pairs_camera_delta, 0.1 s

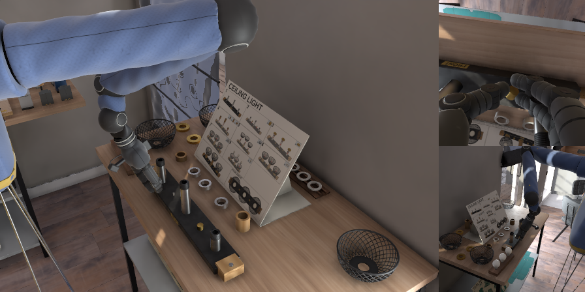R -196 119 1295, 35 74 58, -54 -35 76, 4, tips 0 -15 176, 15 7 177, -15 16 178. Base. Camera 877, -2 -83 -55

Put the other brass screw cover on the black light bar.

position x=+1 y=-2 z=-3 grip=-4 thumb thumb_x=+0 thumb_y=+5 thumb_z=-2 index index_x=+0 index_y=+0 index_z=+0 middle middle_x=+0 middle_y=-7 middle_z=-2 | base forward=+0 left=+0 turn_left=+0.0
